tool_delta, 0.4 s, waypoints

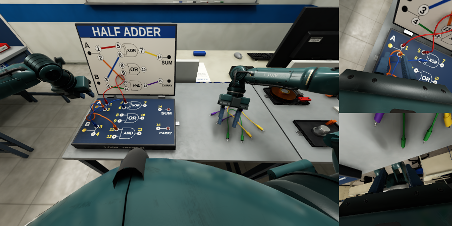R 254 441 313, -18 76 -62, 97 1 -26, 51. L -370 368 414, -8 89 45, 98 -1 18, 30. Base. Head -13 50. Camera 535, 0 77 64, 100 0 0

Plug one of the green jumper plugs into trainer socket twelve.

R546530511508477508500 L513489486510488480500 B500500500
